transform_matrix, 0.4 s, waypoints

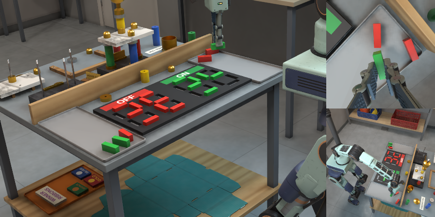R 603 -139 84, 0 -1 -100, 87 -50 1, 15. Base. Camera -705 1305 750, 68 -59 -43, -68 -72 -8
matrix: 0.501 0.865 0.002 0.603 0.865 -0.501 -0.012 -0.139 -0.010 0.008 -1.000 0.084; gripper: 0.015
base: 0.000 0.000 0.000

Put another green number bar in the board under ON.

matrix: 0.855 0.518 -0.004 0.560 0.518 -0.855 0.000 -0.083 -0.004 -0.002 -1.000 0.085; gripper: 0.008
